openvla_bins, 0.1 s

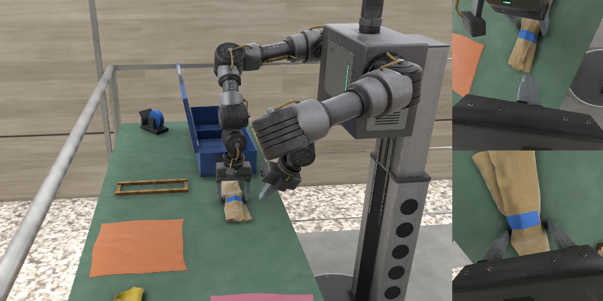R 23 155 1521, -1 91 41, -99 3 -10, 80. L 114 137 1371, -46 67 58, 88 26 39, 0. Base. Camera 786, 0 -91 -41

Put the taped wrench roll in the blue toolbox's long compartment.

128 128 128 128 128 128 178 128 128 128 128 128 128 0 128 128 128
